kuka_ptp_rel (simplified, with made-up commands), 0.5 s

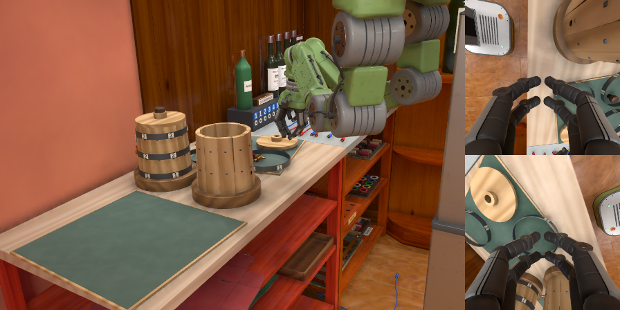R joints 24 -2 54 71 61 -141 -122, 533 -367 191, 25 0 -97, -88 41 -23, 4, tips 18 -10 147, 18 10 146, -18 10 147, -18 -10 146. L joints -48 13 51 52 51 -145 -72, 450 -164 195, 14 1 -99, 99 9 14, 5, tips 19 10 146, 18 -10 147, -18 -10 146, -18 10 146. Torso joints 819. Base. Camera -233 1102 643, 55 -76 -34, -82 -57 -5

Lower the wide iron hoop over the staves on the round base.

R: PTP_REL {A1 -0.05, A2 0.20, A3 -0.22, A4 -0.11, A5 -0.16, A6 0.19, A7 -0.11}
R: GRIP(4.7)
L: PTP_REL {A1 0.04, A2 0.16, A3 -0.15, A4 -0.07, A5 -0.05, A6 0.09, A7 -0.10}
L: GRIP(4.4)
SET_base({forward -12.7, left -132.2, turn_left 13.21})
